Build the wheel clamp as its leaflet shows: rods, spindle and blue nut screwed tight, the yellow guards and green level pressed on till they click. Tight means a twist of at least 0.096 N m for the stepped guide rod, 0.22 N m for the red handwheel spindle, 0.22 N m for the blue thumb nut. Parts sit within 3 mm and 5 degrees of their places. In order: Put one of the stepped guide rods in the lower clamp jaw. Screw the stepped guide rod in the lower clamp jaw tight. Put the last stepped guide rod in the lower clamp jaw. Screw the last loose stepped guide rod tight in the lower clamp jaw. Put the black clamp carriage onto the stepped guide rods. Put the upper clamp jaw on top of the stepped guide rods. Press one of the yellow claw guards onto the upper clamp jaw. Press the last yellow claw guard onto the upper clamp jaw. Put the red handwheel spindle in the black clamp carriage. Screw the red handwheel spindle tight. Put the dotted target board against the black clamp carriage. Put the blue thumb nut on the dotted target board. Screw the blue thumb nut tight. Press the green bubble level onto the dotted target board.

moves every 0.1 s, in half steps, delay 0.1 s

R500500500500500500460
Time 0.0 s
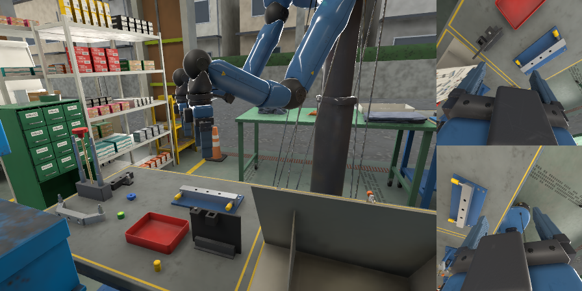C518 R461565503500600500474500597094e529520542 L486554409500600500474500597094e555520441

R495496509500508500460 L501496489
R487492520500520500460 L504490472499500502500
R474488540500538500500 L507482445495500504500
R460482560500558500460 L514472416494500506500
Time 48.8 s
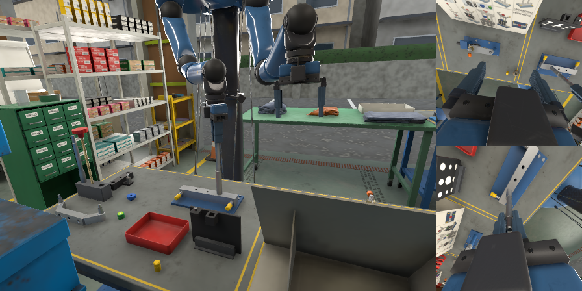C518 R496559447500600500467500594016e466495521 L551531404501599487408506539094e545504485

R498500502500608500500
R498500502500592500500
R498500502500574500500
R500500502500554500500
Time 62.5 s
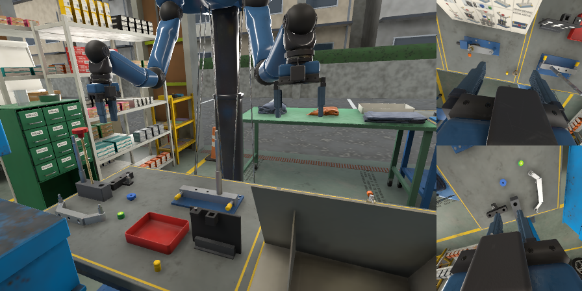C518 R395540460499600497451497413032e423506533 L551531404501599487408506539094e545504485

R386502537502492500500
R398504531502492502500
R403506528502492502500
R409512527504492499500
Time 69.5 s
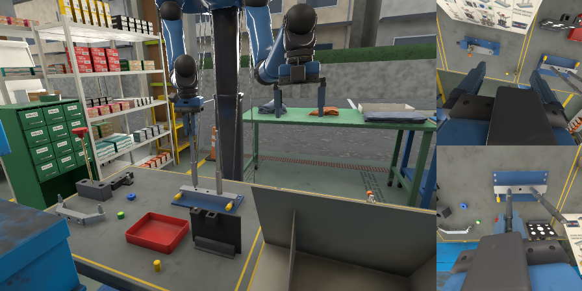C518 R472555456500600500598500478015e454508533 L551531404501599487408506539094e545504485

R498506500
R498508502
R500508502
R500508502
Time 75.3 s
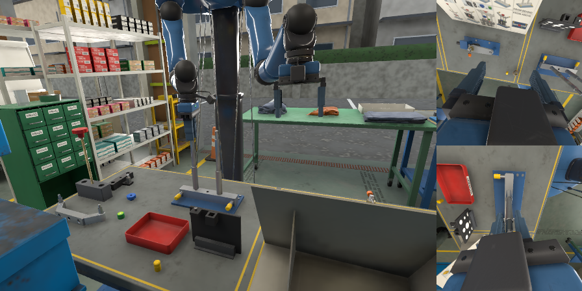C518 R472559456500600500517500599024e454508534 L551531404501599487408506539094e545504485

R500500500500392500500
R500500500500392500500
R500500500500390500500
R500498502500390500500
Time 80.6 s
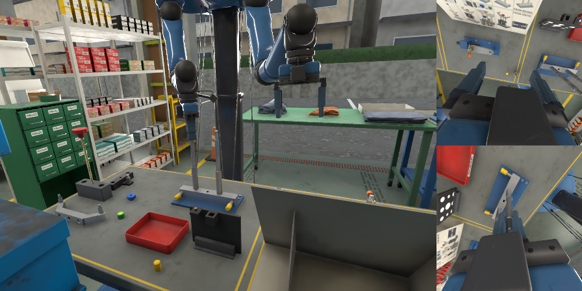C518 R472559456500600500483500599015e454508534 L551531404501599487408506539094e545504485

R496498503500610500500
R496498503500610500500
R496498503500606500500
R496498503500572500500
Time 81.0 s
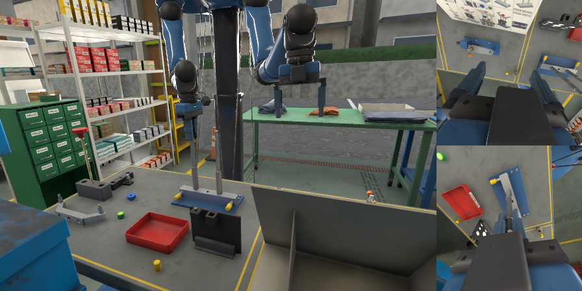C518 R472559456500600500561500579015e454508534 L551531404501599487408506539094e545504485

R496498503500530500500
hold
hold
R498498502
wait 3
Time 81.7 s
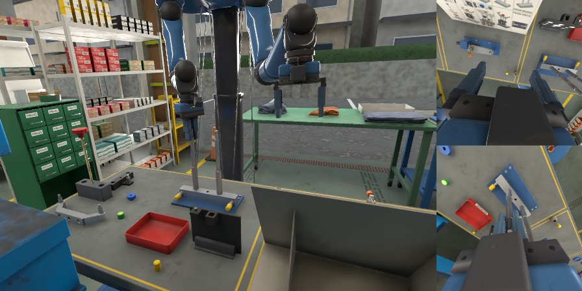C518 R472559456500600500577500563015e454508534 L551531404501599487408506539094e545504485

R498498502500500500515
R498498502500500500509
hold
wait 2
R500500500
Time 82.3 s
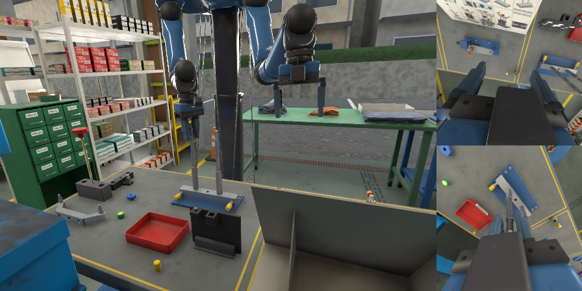C518 R472559456500600500577500563024e454508534 L551531404501599487408506539094e545504485

hold
R500500500500470500500
R500500500500426500500
R498498500500400500500
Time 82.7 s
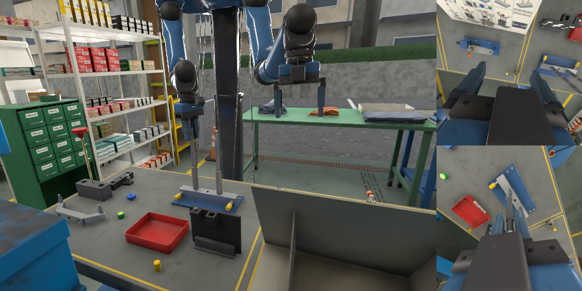C518 R472559456500600500566500576024e454508534 L551531404501599487408506539094e545504485

R498498500500392500500
R500500500500390500500
R500500502500392500500
R500498502498392500500
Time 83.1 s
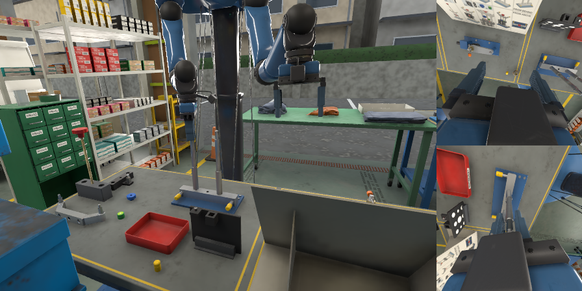C518 R472559456500600500490500600024e454508533 L551531404501599487408506539094e545504485

R500500500500390500500
R500500500500390500500
R500498500500392500500
R500500500500392500500
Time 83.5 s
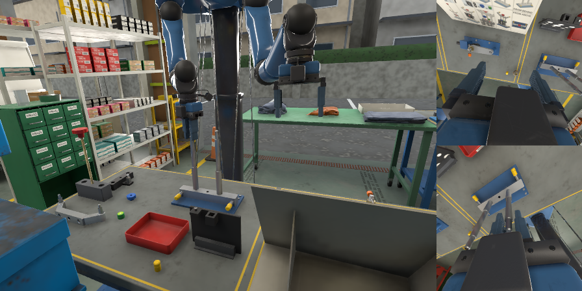C518 R472559456500600500420500560024e454508534 L551531404501599487408506539094e545504485

R500500500500390500500
R500500502500390500500
R500498502500392500500
R500498500500392500500
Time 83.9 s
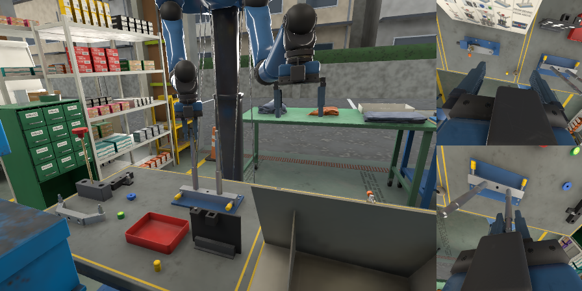C518 R472559456500600500402500482024e454508534 L551531404501599487408506539094e545504485

R500500500500392500500
R500500500500392500500
R500500500498390500500
R500498500498390500500
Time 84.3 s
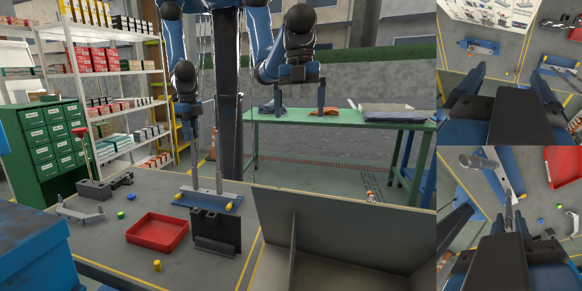C518 R472559456500600500446500416024e454508533 L551531404501599487408506539094e545504485

R500500502500392500500
R500500502500392500500
R500498500500390500500
R500498500500390500500
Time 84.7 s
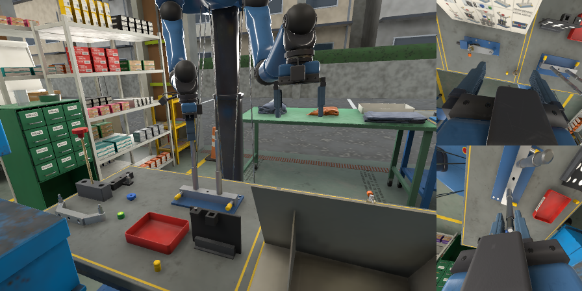C518 R472559456500600500526500404024e454508534 L551531404501599487408506539094e545504485

R500500500500392500500
R500500500500392500500
R500498500498392500500
R500500502498420500500
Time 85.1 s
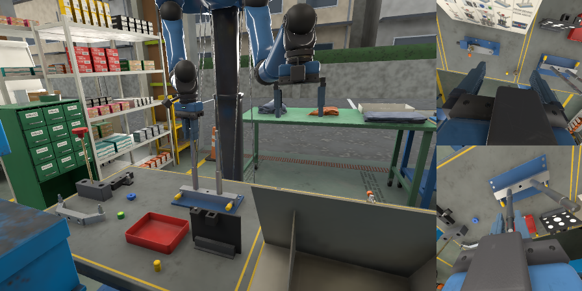C518 R472559456500600500589500454024e454508533 L551531404501599487408506539094e545504485

R500500502500464500500
hold
R500498500500500500476
R500500500
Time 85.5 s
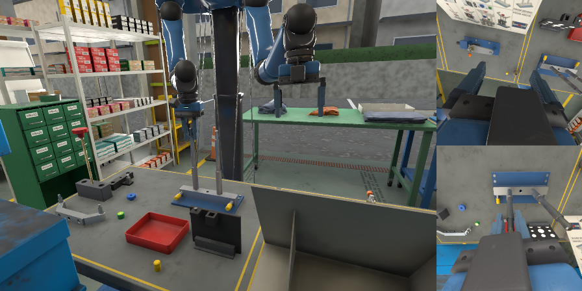C518 R472559456500600500598500478024e454508534 L551531404501599487408506539094e545504485

hold
hold
hold
R496500501500528500500
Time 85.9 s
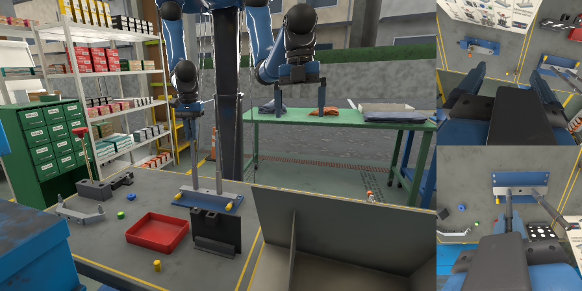C518 R472559456500600500598500478015e454508534 L551531404501599487408506539094e545504485

R496500501500574500500
R498500500500602500500
R498500500500610500500
R496500501500610500500
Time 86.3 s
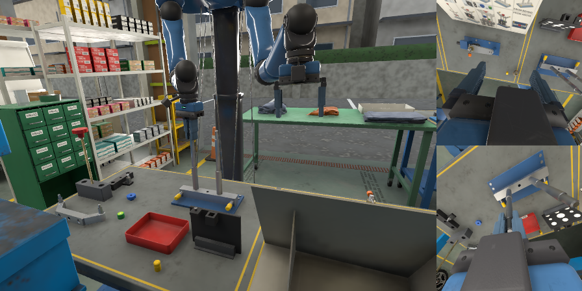C518 R472559456500600500571500430015e454508534 L551531404501599487408506539094e545504485

R496500501500610500500
R496500501500610500500
R496500503500610500500
R496500503500610500500
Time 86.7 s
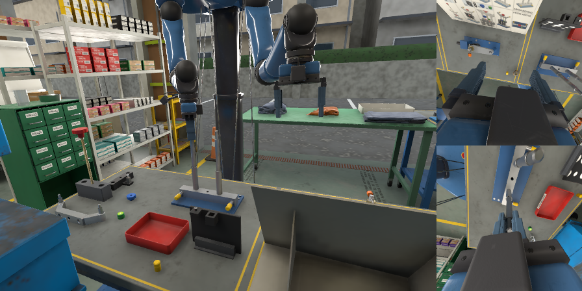C518 R472559456500600500496500400015e454508534 L551531404501599487408506539094e545504485

R496500503500610500500
R496500503500610500500
R496500503500610500500
R496500503500610500500
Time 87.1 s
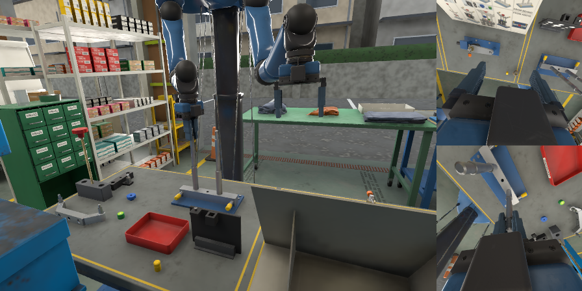C518 R472559456500600500424500435015e454508534 L551531404501599487408506539094e545504485

R496500503500610500500
R496500503500610500500
R496500503500610500500
R496500503500610500500
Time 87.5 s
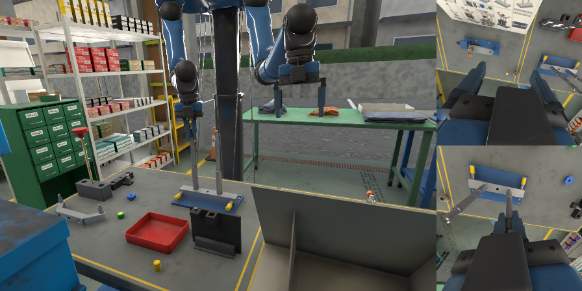C518 R472559456500600500401500512015e454508534 L551531404501599487408506539094e545504485

R496500503500610500500
R496500503500610500500
R498500502500610500500
R498500502500610500500
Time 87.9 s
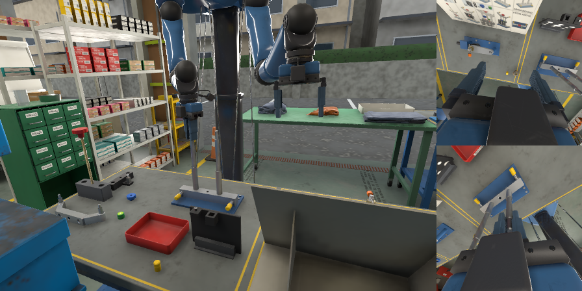C518 R472559456500600500441500581015e454508533 L551531404501599487408506539094e545504485

R498500502500610500500
R498500502500610500500
R498500502500610500500
R498500502500610500500
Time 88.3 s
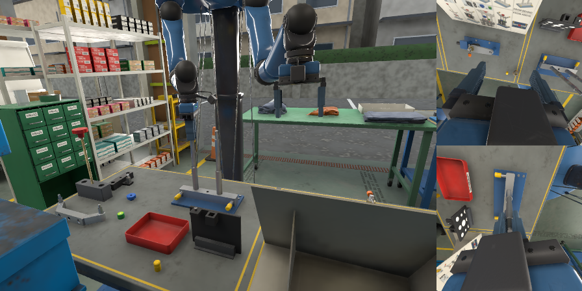C518 R472559456500600500520500598015e454508533 L551531404501599487408506539094e545504485

R498500502500610500500
R498500500500580500500
R498500500500536500500
hold
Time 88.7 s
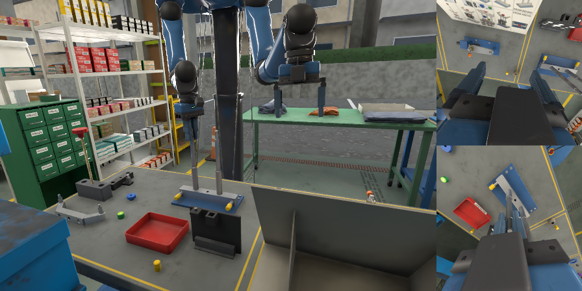C518 R472559456500600500576500565015e454508533 L551531404501599487408506539094e545504485

hold
R498500500500500500515
R498500502500500500509
hold
R498500500
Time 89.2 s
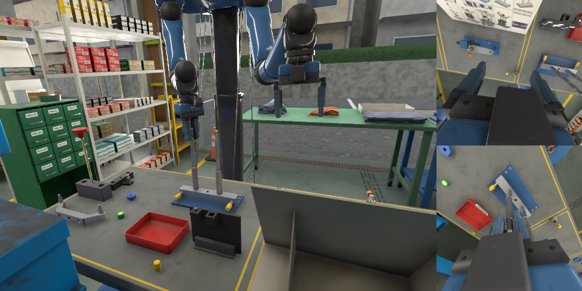C518 R472559456500600500577500563028e454508534 L551531404501599487408506539094e545504485

hold
hold
R502498500500490500500
R500498500500450500500
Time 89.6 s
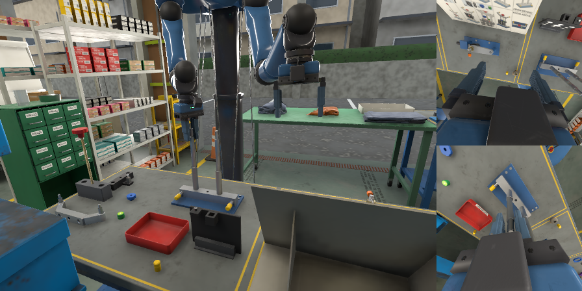C518 R472559456500600500577500564024e454508534 L551531404501599487408506539094e545504485

R500500502500410500500
R500500502500394500500
R500500500500390500500
R500498500500390500500
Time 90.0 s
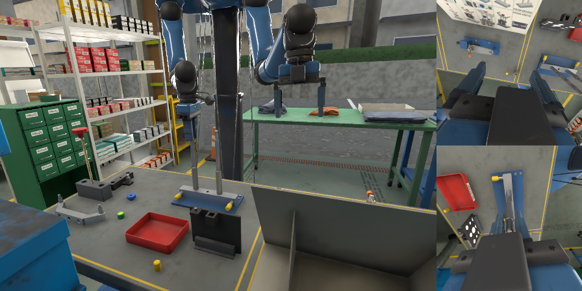C518 R472559456500600500531500595024e454508534 L551531404501599487408506539094e545504485

R500498500500392500500
R500500500500392500500
R500500500500390500500
R500500502500390500500
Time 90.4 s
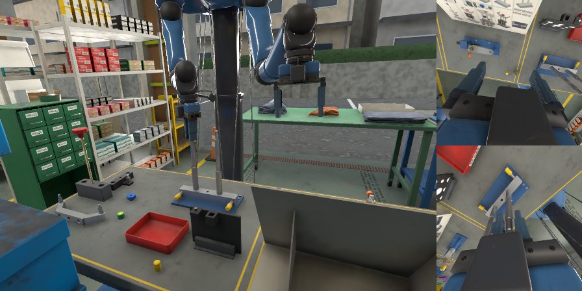C518 R472559456500600500442500582024e454508533 L551531404501599487408506539094e545504485

R500500502500392500500
R500500500500392500500
R500498500500392500500
R500498500500390500500
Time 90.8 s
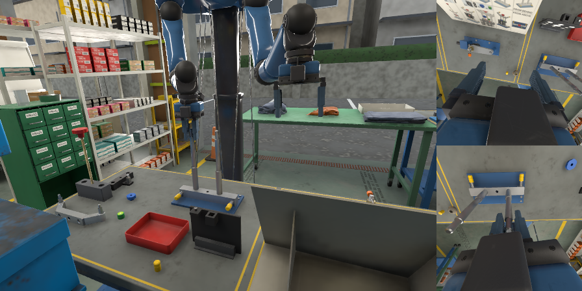C518 R472559456500600500403500523024e454508534 L551531404501599487408506539094e545504485

R500500500500390500500
R500500500500392500500
R500500502500392500500
R498498502500392500500
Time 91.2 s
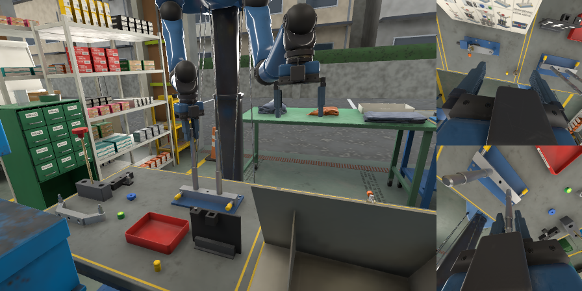C518 R472559456500600500423500436024e454508534 L551531404501599487408506539094e545504485

R498498500500390500500
R500500500500390500500
R502500500500392500500
R500500500500392500500
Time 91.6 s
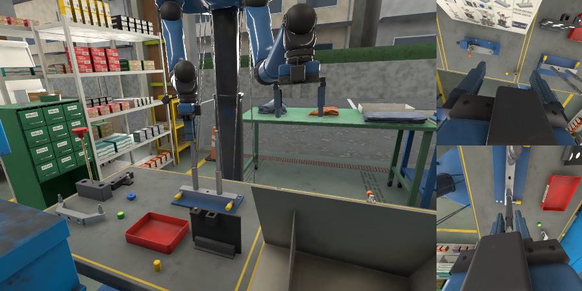C518 R472559456500600500496500400024e454508534 L551531404501599487408506539094e545504485

R500500500500390500500
R500500502498390500500
R500498502498392500500
R500498502500392500500
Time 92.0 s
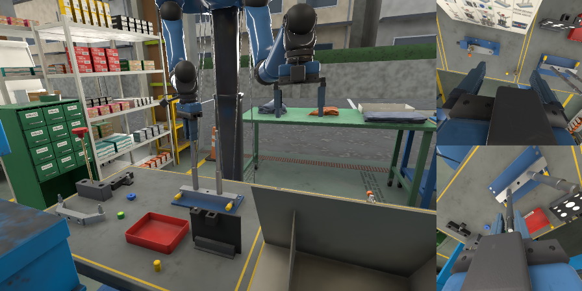C518 R472559456500600500571500429024e454508534 L551531404501599487408506539094e545504485

R500498500500402500500
R500500500500440500500
hold
hold
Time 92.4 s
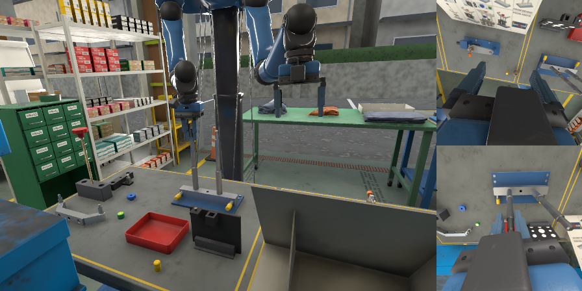C518 R472559456500600500597500478024e454508534 L551531404501599487408506539094e545504485

R500500500500500500476
hold
hold
hold
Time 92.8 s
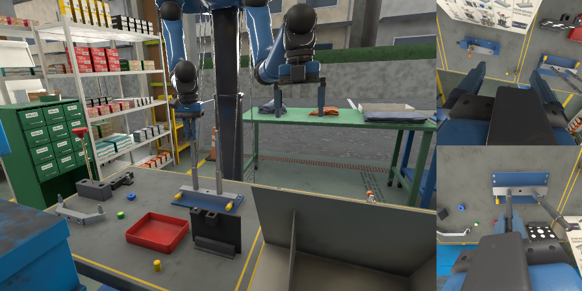C518 R472559456500600500598500479016e454508534 L551531404501599487408506539094e545504485

R496498501500512500500
R496498501500552500500
R498498500500590500500
R498498500500606500500
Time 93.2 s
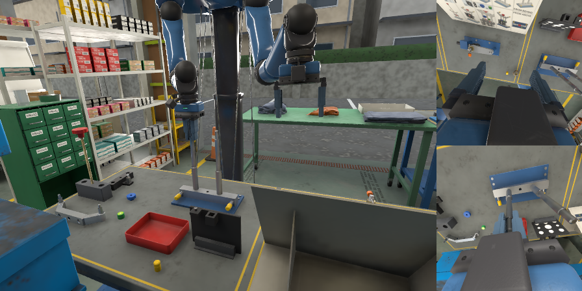C518 R472559456500600500589500455015e454508534 L551531404501599487408506539094e545504485

R496498501500610500500
R496498501500610500500
R496498503500610500500
R496498503500612500500
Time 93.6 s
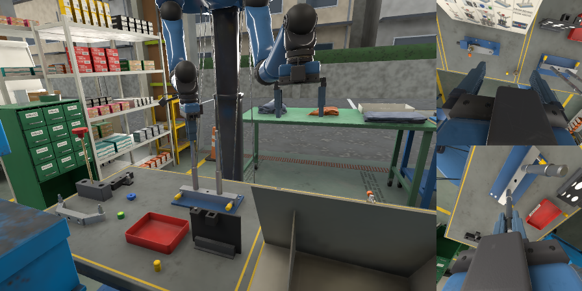C518 R472559456500600500528500404015e454508534 L551531404501599487408506539094e545504485

R496498501500612500500
R496498503500610500500
R496498503500610500500
R496498503502612500500
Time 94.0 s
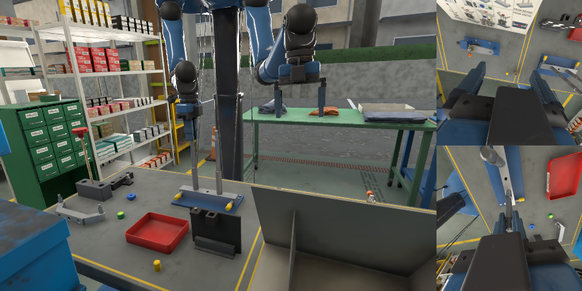C518 R472559456500600500448500414015e454508534 L551531404501599487408506539094e545504485

R496498503502612500500
R496498503500610500500
R496498503500610500500
R496498503500610500500
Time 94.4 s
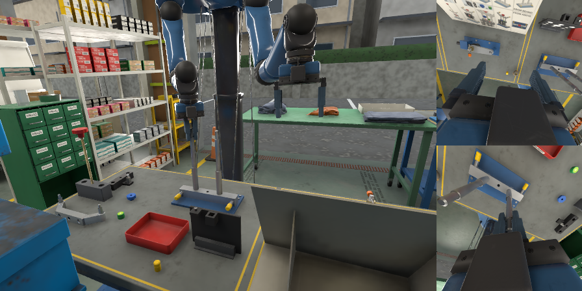C518 R472559456500600500402500481015e454508534 L551531404501599487408506539094e545504485

R496498503500610500500
R496498503500612500500
R496498503500612500500
R496498503500610500500
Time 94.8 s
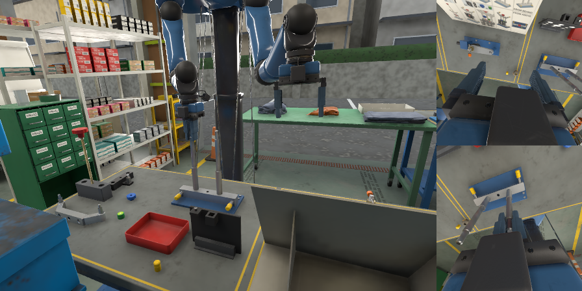C518 R472559456500600500419500559015e454508534 L551531404501599487408506539094e545504485

R498498502500610500500
R498498502500610500500
R498498502500610500500
R498498502500612500500
